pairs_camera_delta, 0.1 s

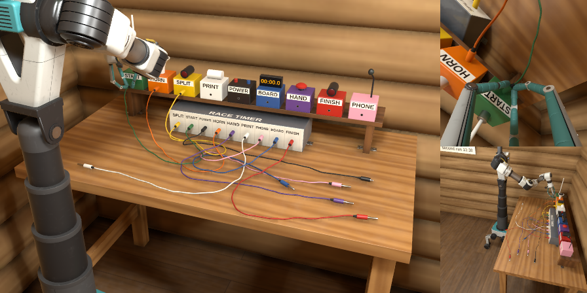R -366 -239 1945, 17 64 75, -98 4 18, 5, tips 0 -15 198, 2 3 194, -5 5 198. Base. Camera 856, -1 -88 -47

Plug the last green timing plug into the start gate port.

position x=-2 y=+2 z=-1 rotation rx=+0.7 ry=-0.7 rz=-0.6 grip=+1 thumb thumb_x=+0 thumb_y=+0 thumb_z=+0 index index_x=+2 index_y=+0 index_z=+1 middle middle_x=+1 middle_y=+1 middle_z=+0 | base forward=+0 left=+0 turn_left=+0.0
